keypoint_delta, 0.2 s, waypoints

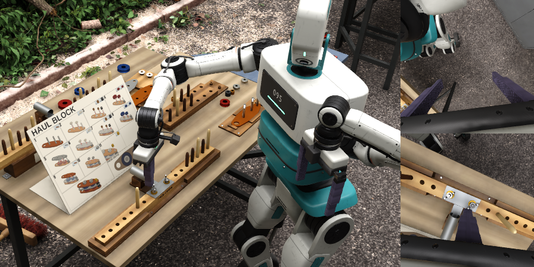R -108 1246 1343, 0 100 0, -36 0 -93, 0. L 343 997 1055, 0 100 0, 40 0 -92, 128. Base. Camera 1319, 3 61 79, 100 -5 0

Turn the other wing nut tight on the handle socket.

R520500505499499500499499500 L500500500 B500500500
